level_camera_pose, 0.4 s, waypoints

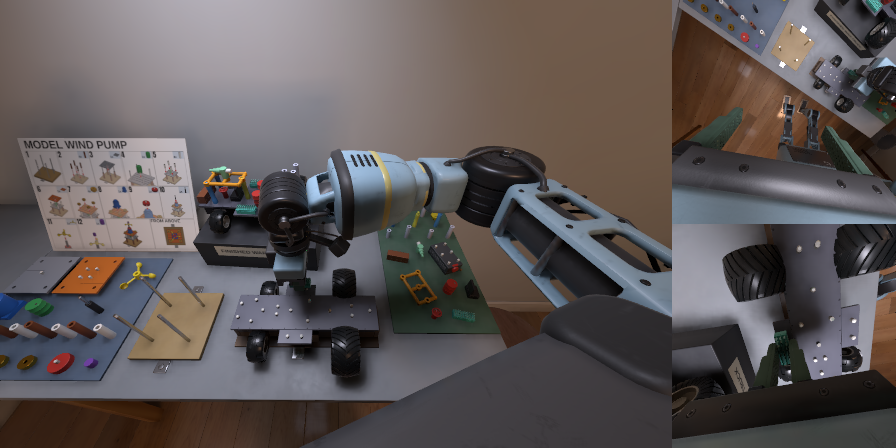R -75 430 266, 0 100 0, 1 0 -100, 15. L -298 70 80, 0 100 0, 94 0 34, 110. Base. Head -20 45. Camera 534, 0 71 71, 100 0 0
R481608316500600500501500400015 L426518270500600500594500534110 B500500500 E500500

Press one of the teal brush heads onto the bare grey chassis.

R481610316500600500500500400000
